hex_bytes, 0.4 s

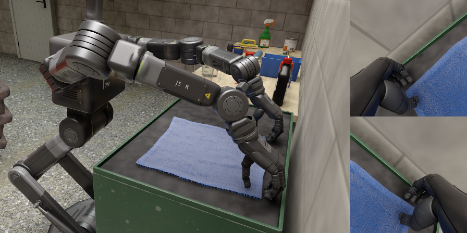R 228 419 544, -4 100 1, 95 4 -31, 30, tips 15 24 124, 21 69 125, 4 69 125, -12 70 122, -28 72 110. L 315 418 804, -3 100 1, -91 -3 42, 30, tips 15 -24 124, 21 -69 125, 4 -69 125, -12 -70 122, -28 -72 109. Camera 438, 3 42 91, 100 -7 0

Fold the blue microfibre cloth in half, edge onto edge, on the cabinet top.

7F8807825800800800AFD8008008008008008008008008008008008008008008007FE7FE823800800800B03800800800800800800800800800800800800800800800
